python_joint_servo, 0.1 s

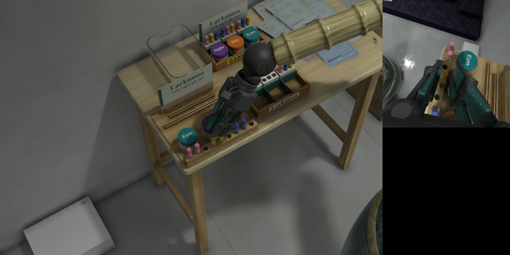R joints 104 21 74 107 -66 -43 -24, 625 218 103, -10 57 -82, 99 17 -1, 23. Torso joints 441. Camera -190 521 1324, 56 -16 -81, -35 -93 -6
arm.servo_j([1.818, 0.361, 1.296, 1.864, -1.146, -0.754, -0.423])
arm.gripper.move(0.023)
torso.move(0.441)

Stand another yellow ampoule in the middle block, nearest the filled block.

arm.servo_j([1.810, 0.358, 1.281, 1.866, -1.158, -0.736, -0.423])
